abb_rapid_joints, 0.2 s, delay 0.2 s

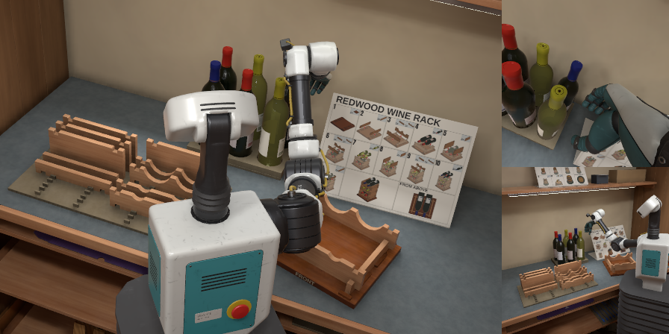R joints 62 29 78 13 -99 31, 615 -473 295, 16 18 -97, 77 -64 1, 56, tips 15 12 124, 21 82 125, 4 83 125, -12 83 122, -27 85 109. Torso joints 326. Base. Camera -818 305 1262, 72 -33 -61, -34 -93 10
MoveAbsJ [61.8,29.0,78.1,13.2,-98.9,30.9], vmax, fine, tool0;
g_MoveTo 55.9;
Set_thumb [14.8,11.5,124.5];
Set_index [21.2,82.3,125.4];
Set_middle [3.9,82.5,125.3];
Set_ring [-12.4,82.8,121.5];
Set_little [-27.4,84.8,109.3];
Set_torso [326.2];
Set_base [0.0,0.0,0.0];

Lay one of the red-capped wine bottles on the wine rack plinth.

MoveAbsJ [61.7,29.1,78.4,13.2,-99.0,31.0], vmax, fine, tool0;
g_MoveTo 56.1;
Set_thumb [14.9,11.4,124.5];
Set_index [21.2,82.5,125.4];
Set_middle [3.8,83.2,125.2];
Set_ring [-12.5,82.6,121.5];
Set_base [11.4,-5.1,0.0];
